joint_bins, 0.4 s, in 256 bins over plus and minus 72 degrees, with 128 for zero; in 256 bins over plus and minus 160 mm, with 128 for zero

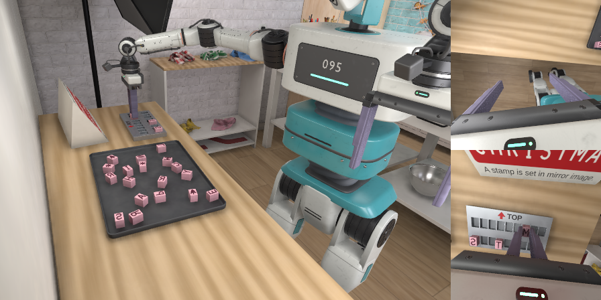R joints 70 92 -85 59 -82 78 -21, 295 -730 40, 0 0 -100, -22 -97 0, 19. L joints 105 63 -71 132 118 -109 77, 290 241 255, 0 0 -100, 4 -100 0, 128. Torso joints 385. Base. Camera 810 375 530, -60 -64 -48, -75 66 6

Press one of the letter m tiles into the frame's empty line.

124 125 125 124 133 122 126 0 128 126 128 127 128 128 129 255 128 128 128 128
